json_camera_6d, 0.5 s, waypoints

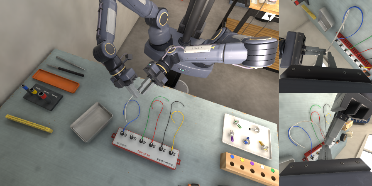R -15 8 664, 53 74 41, 70 -11 -71, 0. L 12 -10 675, -65 75 -11, 61 61 51, 14. Camera 1623, 6 -49 -87
{"right": {"position": [-0.015, 0.008, 0.664], "rotation": [0.476, -0.664, 0.576, 0.699, -0.112, -0.706], "gripper": 0.000}, "left": {"position": [0.012, -0.010, 0.675], "rotation": [-0.444, -0.269, 0.855, 0.611, 0.607, 0.508], "gripper": 0.014}}

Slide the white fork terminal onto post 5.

{"right": {"position": [-0.014, 0.008, 0.664], "rotation": [0.476, -0.665, 0.576, 0.699, -0.113, -0.706], "gripper": 0.001}, "left": {"position": [0.010, -0.009, 0.676], "rotation": [-0.446, -0.269, 0.854, 0.608, 0.609, 0.510], "gripper": 0.000}}
